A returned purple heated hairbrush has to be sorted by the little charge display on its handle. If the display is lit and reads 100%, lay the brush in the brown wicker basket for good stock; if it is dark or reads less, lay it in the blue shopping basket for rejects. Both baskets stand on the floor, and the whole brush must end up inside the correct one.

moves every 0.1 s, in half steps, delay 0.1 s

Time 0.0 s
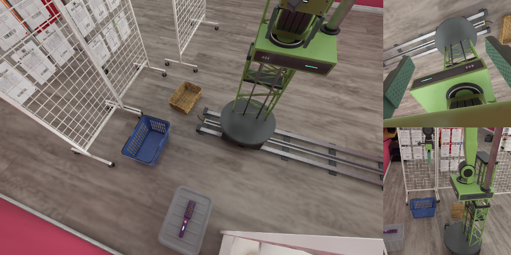C560 R569589380500600501410500545104e603436445

hold
R494508492
R483520483
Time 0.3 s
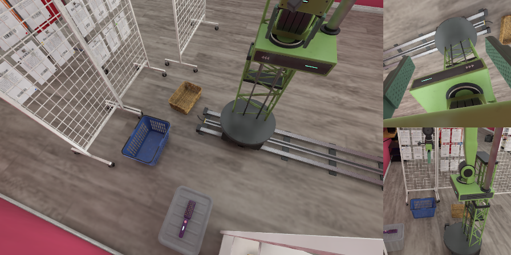C560 R569589380500600500411500545104e603436445

R470538470499500502500
R459552461497500503500
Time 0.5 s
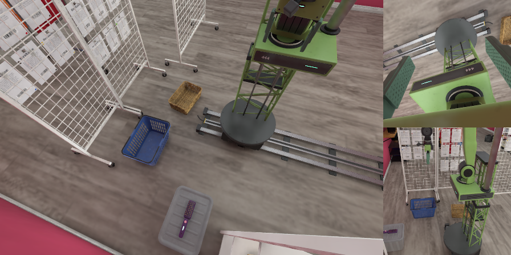C560 R567592377500600500411500545104e601437441

R450564454496498505500
R447572448495498506500
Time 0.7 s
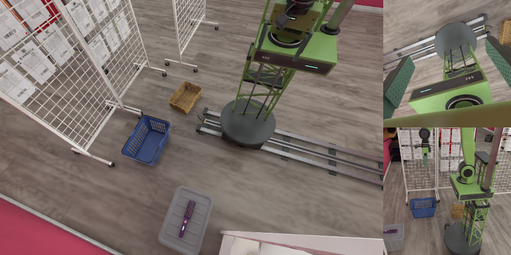C560 R562598373499600499410499545104e595438432

R447576445495498506500
R447576445493498505500
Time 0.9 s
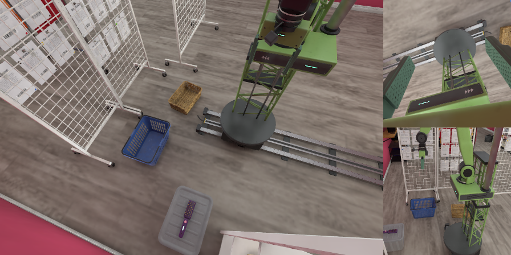C560 R556606367497600498410498544104e588441420

R444576446493498505500
R445576447493496505500
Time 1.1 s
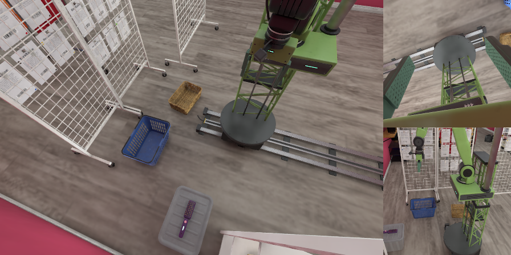C560 R550615361495600496410498543104e580445407

R448578447491496505500
R448578447491498505500
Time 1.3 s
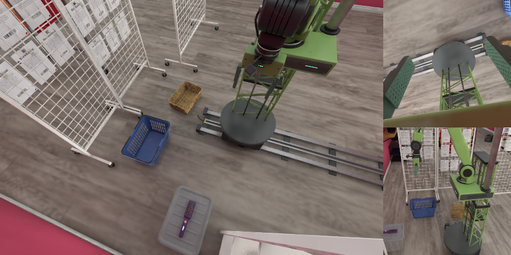C560 R545623355494600493409497542104e572450396

R450578448492498504500
R451580446492496504500
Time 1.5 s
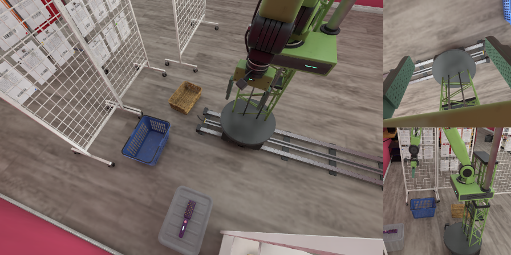C560 R539632350493599490409497541104e564456386

R450580448489496504500
R451580449489496504500
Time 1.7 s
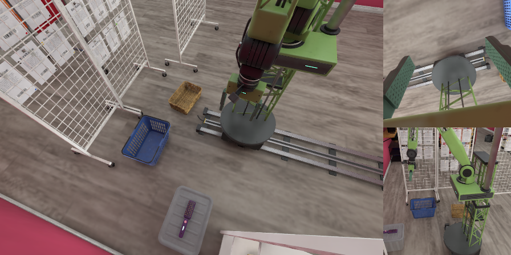C560 R534641344492599487408498540104e556464376

R453580450491496505500
R452582448492498504496
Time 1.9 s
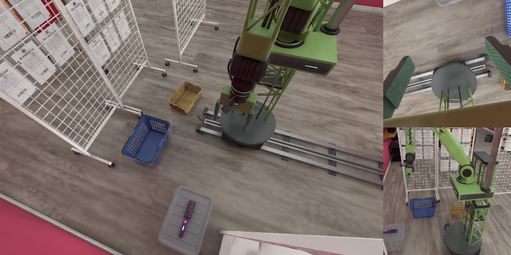C560 R529649338491598483408498539104e548471368

R454584452490498502500
R456584453490498502494
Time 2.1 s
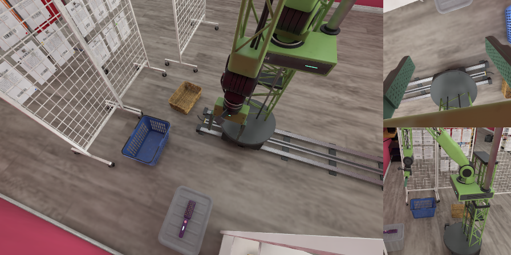C560 R524658333490598480408498538102e541480360

R456586453492498504500
R459586453492496504500
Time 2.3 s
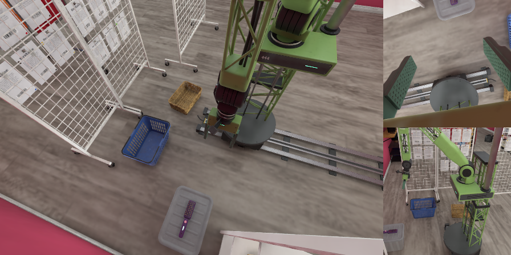C560 R519668328489597477407499537098e534489353

R459586456490496502500
R460588457492498501497
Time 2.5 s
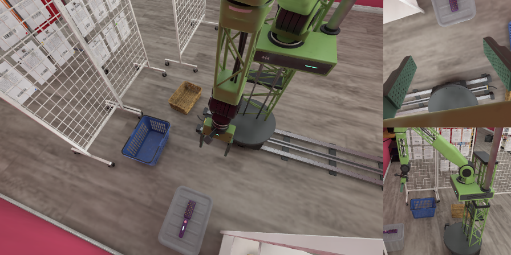C560 R515677323489596474407499536098e528499347

R460588457493498502500
R463590457
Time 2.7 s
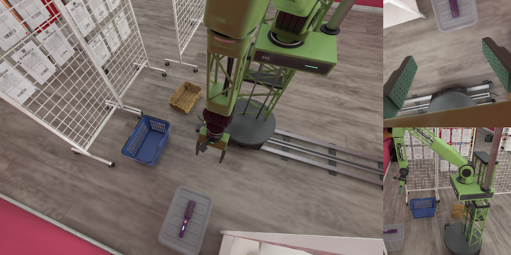C560 R510687318489595471406500535095e522509342

R464590459496500502500
R465592461494500501496
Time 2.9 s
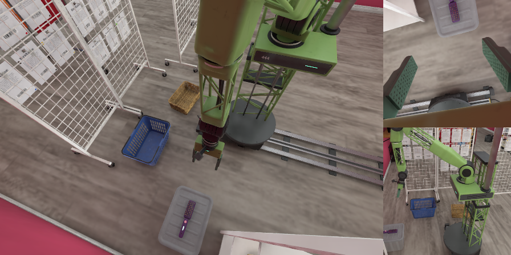C560 R506697313488595470406499535095e517519337

R467592462496498502500
R467592462
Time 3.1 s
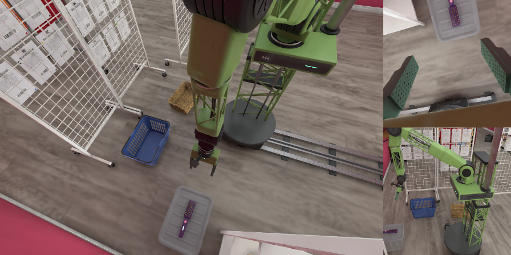C560 R502707309488594468406500535091e513529333

R468594463497500500500
R471594466497500500496
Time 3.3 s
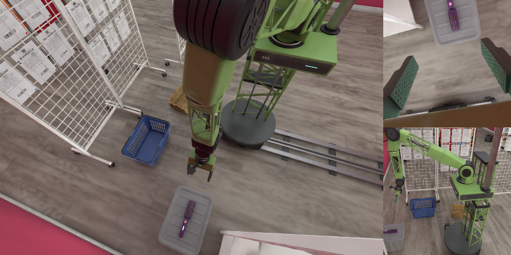C560 R499717305488594468406500534091e510540329

R473596467
R473596467
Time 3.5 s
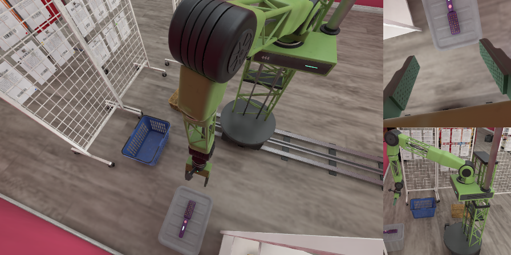C560 R496728301488594467406500534087e507550327

R473598470
R476598472
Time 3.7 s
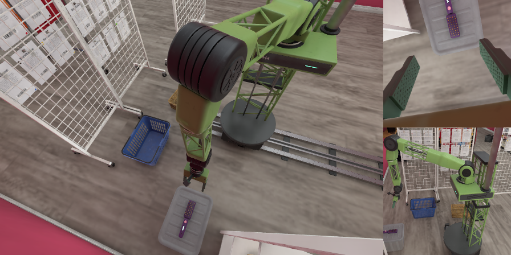C560 R493738298488594467406500534087e504561324

R479594472
R482588475
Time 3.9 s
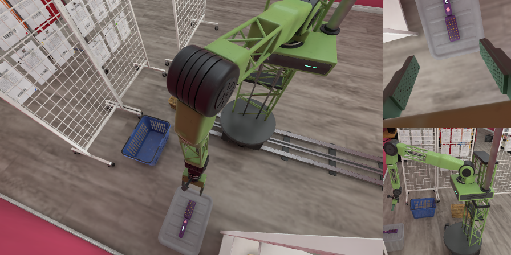C560 R490749295488594467406500534087e503572322

R485574480
R490556487
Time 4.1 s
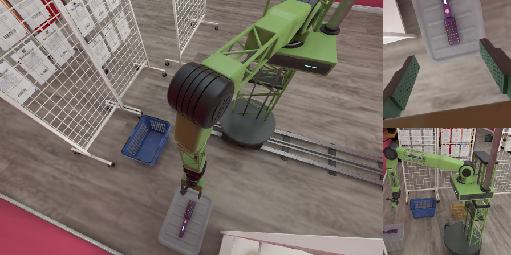C560 R488758292488594467406500534087e502582320

R494532492
R497512497
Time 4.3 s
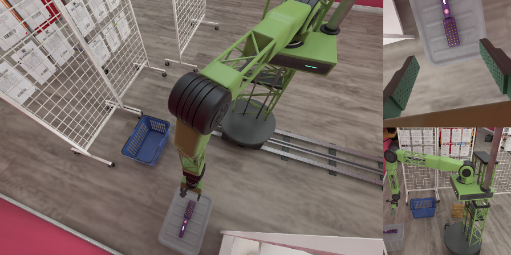C560 R487764291488594467406500534087e501588319

R500502500
R500500500
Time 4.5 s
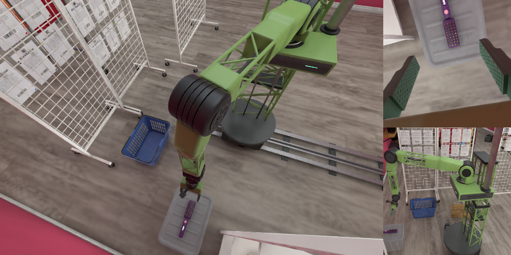C560 R487764290488594467406500534087e501590319

hold
R500502500
R500510500e500510500
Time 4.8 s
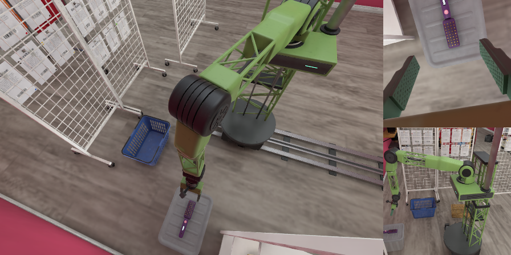C560 R487764290488594467406500534087e501590319

R500520500e500520500
R500528500e500528500
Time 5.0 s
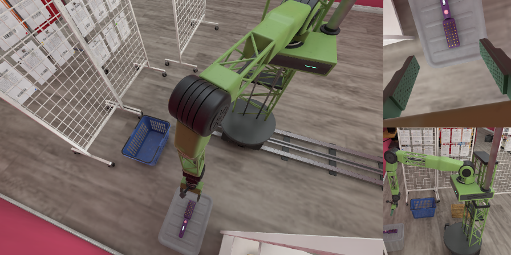C560 R487765290488594467406500534087e501591319

R500536500e500536500
R500546500e500546500
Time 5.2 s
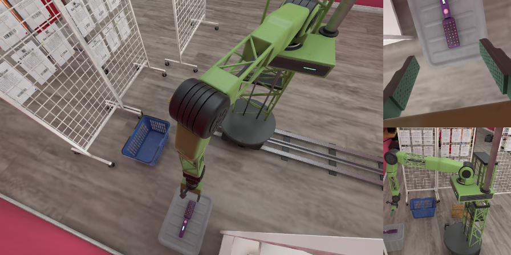C560 R487768290488594467406500534087e501594319

R500552500e500552500
R500552500e500552500
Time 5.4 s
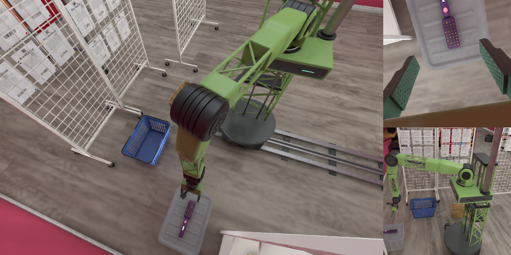C560 R487774290488594467406500534087e501599319

R500548500e500548500
R500544500e500544500
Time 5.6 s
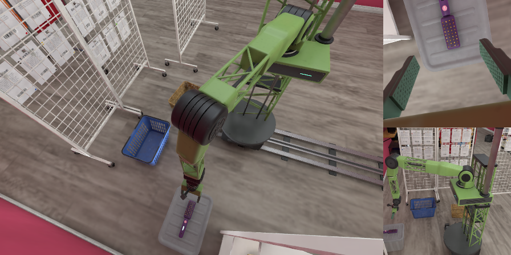C560 R487779290488594467406500534087e501605319

R500542500e500542500
R500542500e500542500
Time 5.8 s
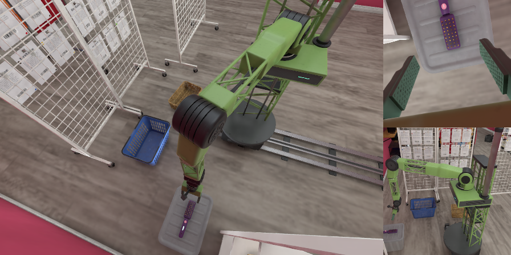C560 R487784290488594467406500534087e501610319

R500540500e500540500
R500538500e500538500
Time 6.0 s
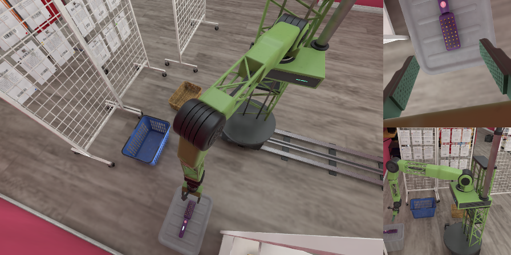C560 R487789290488594467406500534087e501615319

R500536500e500536500
R500538500e500536500
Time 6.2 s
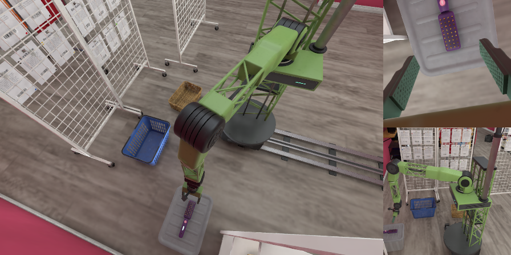C560 R487793290488594467406500534087e501619319

R500536500e500538500
R500538500e500538500
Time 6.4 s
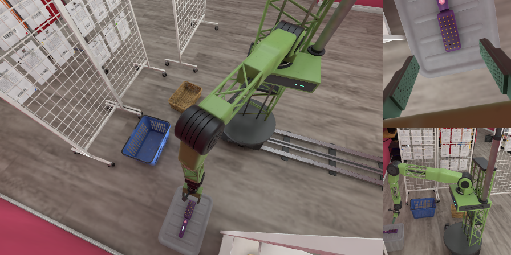C560 R487797290488594467406500534087e501623319

R500536500e500536500
R500536500e500536500
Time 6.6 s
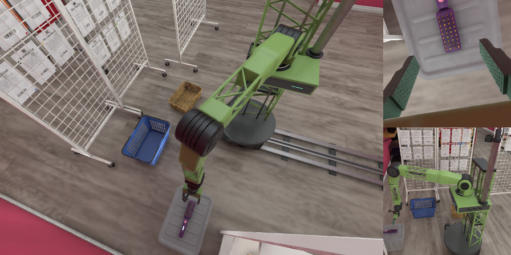C560 R487801290488594467406500534087e501627319

R500536500e500536500
R500534500e500534500
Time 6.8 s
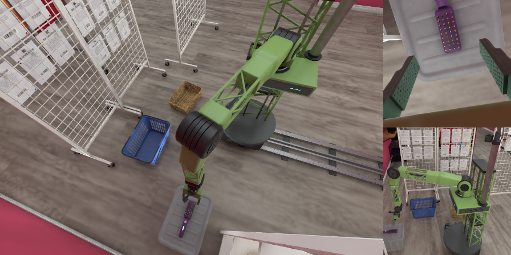C560 R487805290488594467406500534087e501631319

R500532500e500532500
R500532500e500532500
